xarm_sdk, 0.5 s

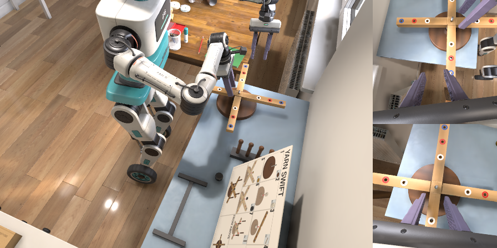R 460 -47 927, 33 -2 -94, -6 -100 0, 48. L 559 149 974, 5 -36 -93, -99 -12 -1, 48. Base. Camera 437 -902 1810, -12 57 -81, 98 22 1
right.set_servo_cartesian([460.4, -47.3, 927.3, -179.8, -19.5, -3.6])
right.set_gripper_position(321)
left.set_servo_cartesian([558.5, 149.3, 974.1, -179.7, -21.1, -83.3])
left.set_gripper_position(316)
base.move(0.0, 0.0, 0.0)

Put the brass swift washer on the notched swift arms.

right.set_servo_cartesian([513.1, -103.7, 978.5, -179.8, -20.0, -8.6])
base.move(-0.1, 0.0, 0.0)
